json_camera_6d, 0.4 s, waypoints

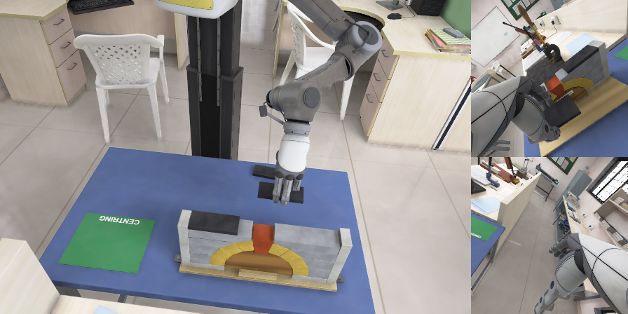R -658 -441 923, -4 75 66, -39 60 -70, 104, tips 9 -10 133, 25 112 135, 7 113 135, -11 113 131. L 114 84 842, -3 75 66, 15 -65 75, 43, tips 13 -18 134, 26 -78 135, 7 -78 135, -11 -47 60. Base. Camera 799, 4 -75 -66
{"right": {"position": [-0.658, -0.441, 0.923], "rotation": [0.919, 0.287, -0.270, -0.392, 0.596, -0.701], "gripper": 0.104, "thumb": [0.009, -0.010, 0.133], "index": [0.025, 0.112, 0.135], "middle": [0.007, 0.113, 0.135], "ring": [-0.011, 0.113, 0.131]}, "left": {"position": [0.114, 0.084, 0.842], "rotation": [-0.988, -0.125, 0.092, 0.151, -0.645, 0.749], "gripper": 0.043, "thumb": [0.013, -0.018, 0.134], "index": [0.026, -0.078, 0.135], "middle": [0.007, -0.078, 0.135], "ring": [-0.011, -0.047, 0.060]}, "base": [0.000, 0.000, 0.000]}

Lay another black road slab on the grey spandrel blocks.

{"right": {"position": [-0.658, -0.441, 0.923], "rotation": [0.919, 0.287, -0.270, -0.392, 0.597, -0.700], "gripper": 0.104, "thumb": [0.009, -0.010, 0.133], "index": [0.025, 0.112, 0.135], "middle": [0.007, 0.113, 0.135], "ring": [-0.011, 0.113, 0.131]}, "left": {"position": [0.157, 0.129, 0.759], "rotation": [-0.991, -0.110, 0.082, 0.134, -0.640, 0.757], "gripper": 0.028, "thumb": [0.014, -0.032, 0.132], "index": [0.025, -0.071, 0.134], "middle": [0.007, -0.071, 0.133], "ring": [-0.011, -0.047, 0.060]}, "base": [0.000, 0.000, 0.000]}
